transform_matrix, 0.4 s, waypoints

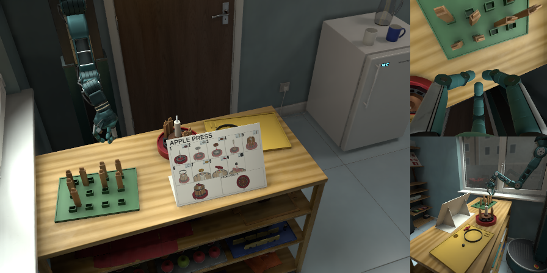R 524 -2 193, -4 -12 -99, -83 -54 10, 17, tips 0 -17 152, 14 8 152, -15 8 152. Base. Camera 1909 -59 1344, -71 26 -65, 35 94 -1
matrix: 0.553 -0.833 -0.038 0.524 -0.829 -0.545 -0.124 -0.002 0.082 0.100 -0.992 0.193; gripper: 0.017; thumb: 0.000 -0.017 0.152; index: 0.014 0.008 0.152; middle: -0.015 0.008 0.152
base: 0.000 0.000 0.000

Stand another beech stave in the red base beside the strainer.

matrix: 0.163 -0.980 -0.114 0.583 -0.979 -0.147 -0.142 -0.142 0.123 0.135 -0.983 0.158; index: 0.014 0.007 0.152
